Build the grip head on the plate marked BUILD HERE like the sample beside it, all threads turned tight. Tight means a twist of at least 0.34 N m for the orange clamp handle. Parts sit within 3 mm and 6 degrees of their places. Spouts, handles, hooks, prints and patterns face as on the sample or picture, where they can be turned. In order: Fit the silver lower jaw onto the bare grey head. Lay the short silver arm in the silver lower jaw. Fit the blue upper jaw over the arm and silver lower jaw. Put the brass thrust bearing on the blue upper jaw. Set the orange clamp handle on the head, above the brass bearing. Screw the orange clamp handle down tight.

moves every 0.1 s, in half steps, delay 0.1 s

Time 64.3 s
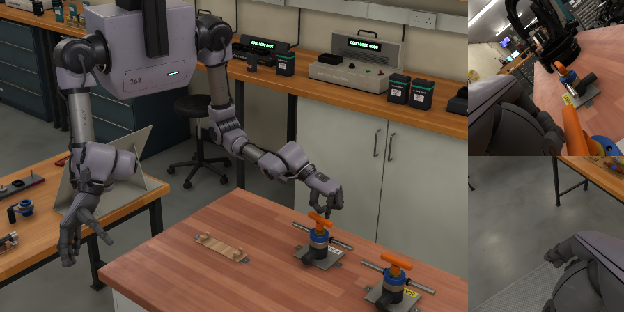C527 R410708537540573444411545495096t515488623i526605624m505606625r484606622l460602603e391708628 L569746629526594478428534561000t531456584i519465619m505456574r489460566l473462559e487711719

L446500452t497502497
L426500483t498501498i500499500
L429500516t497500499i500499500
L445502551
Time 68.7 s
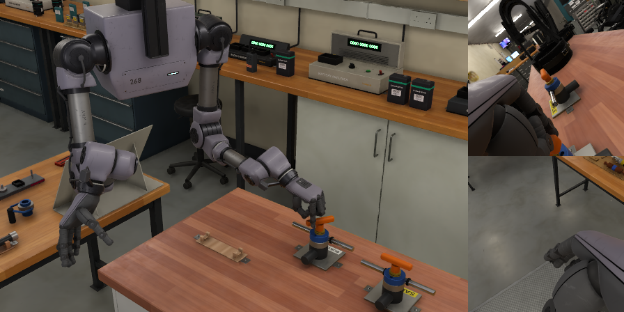C527 R410708536540573444411545495096t515488623i526605624m505606625r484606622l460602603e391708628 L553747626526594478428534561000t521456581i521450625m505456574r489460566l473462559e472712711

L527500567
L538500540
L534500517i500502499
Li500499500
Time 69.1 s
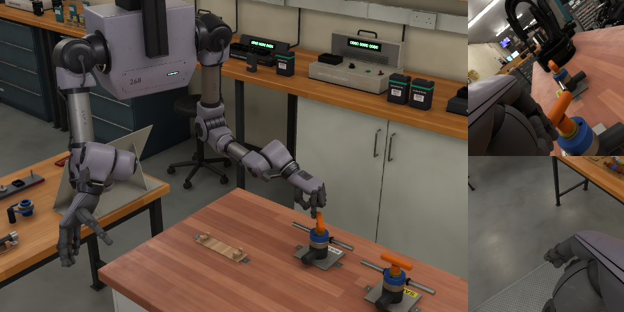C527 R410708536540573444411545495096t515488623i526605624m505606625r484606622l460602603e391708628 L557747637526594478429534561000t521456581i520455624m505456574r489460566l473462559e475711725

L513498505
Li501493503
Li501492503
hold
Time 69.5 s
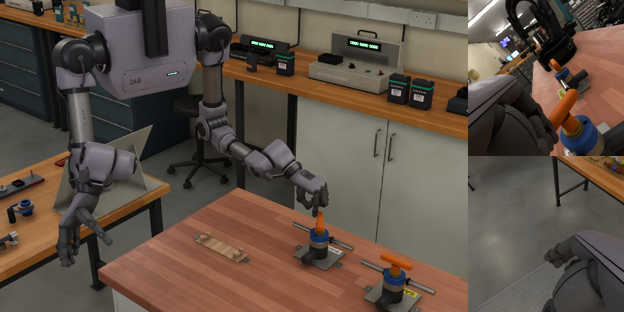C527 R410708536540573444411545495096t515488623i526605624m505606625r484606622l460602603e391708628 L558747638526594478428534561000t521456581i520459622m505456574r489460566l473462559e478711726

L512498499i501491503
L516500499i501492503
L521500499i501491504
L521498499
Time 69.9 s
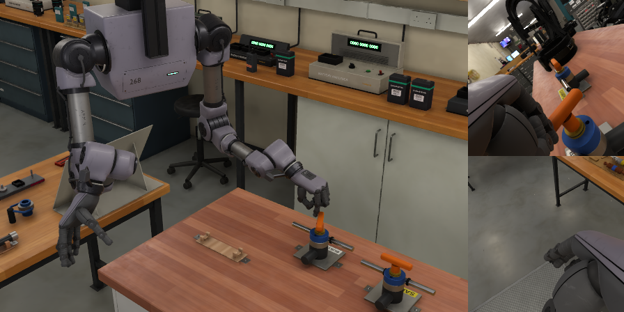C527 R410708536540573444411545495096t515488623i526605624m505606625r484606622l460602603e391708628 L560747638526594478428534561000t521456581i520460621m505456574r489460566l473462559e479711726

L522498500i501492504
L504498502
hold
hold
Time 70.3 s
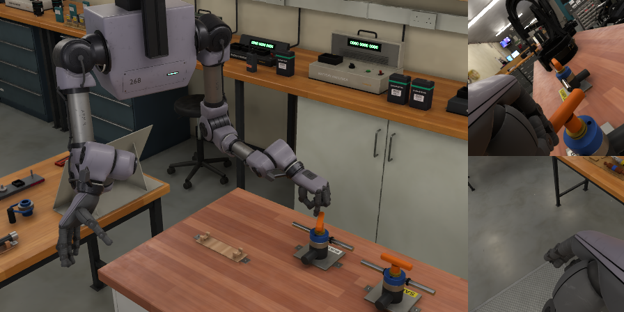C527 R410708536540573444411545495096t515488623i526605624m505606625r484606622l460602603e391708628 L560747638526594478428534561000t521456581i520460621m505456574r489460566l473462559e479711726

hold
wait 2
L501498498i501494503
L499492497
L495478497i500495502
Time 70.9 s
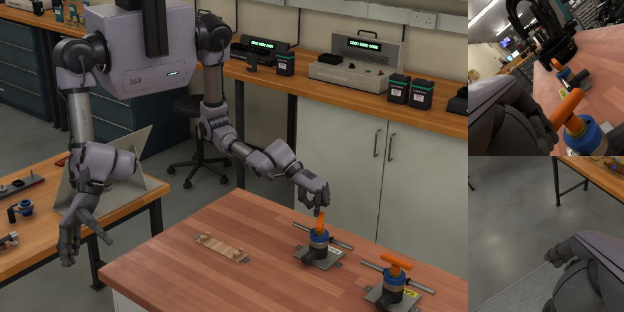C527 R410708537540573444411545495096t515488623i526605624m505606625r484606622l460602603e391708628 L560747638526594478428534561000t521456581i520458622m505456574r489460566l473462559e479711726

L490458497
L483436507
L475420519
L467412530i500499501
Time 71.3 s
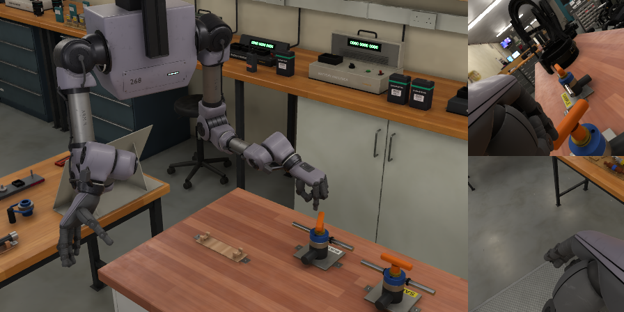C527 R410708536540573444411545495096t515488623i526605624m505606625r484606622l460602603e391708628 L557738638526594478428534561000t521456581i520454624m505456574r489460566l473462559e476711726

L464412536
L469432529
L480456517
L491480509
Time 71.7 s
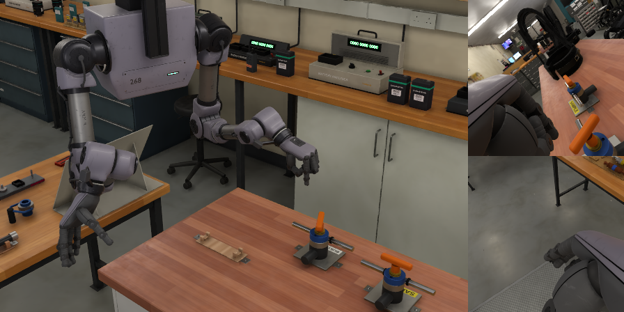C527 R410708537540573444411545495096t515488623i526605624m505606625r484606622l460602603e391708628 L550721645526594478428534561000t521456581i520453625m505456574r489460566l473462559e470710729

L498494504
hold
hold
hold
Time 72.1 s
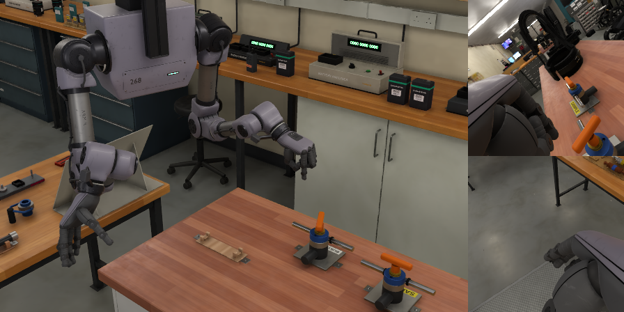C527 R410708536540573444411545495096t515488623i526605624m505606625r484606622l460602603e391708628 L549718646526594478428534561000t521456581i520453625m505456574r489460566l473462559e469710729

hold
Lt500499502i500497501m500500501
Lt499501517i501485504m500499510r500501505l500501501
Lt496519538i503464505m500487534r500498525l501503514
Lt495542540i504454500m500457547r499472550l499490539
Lt495552524i504459496m500443538r496444549l492457547
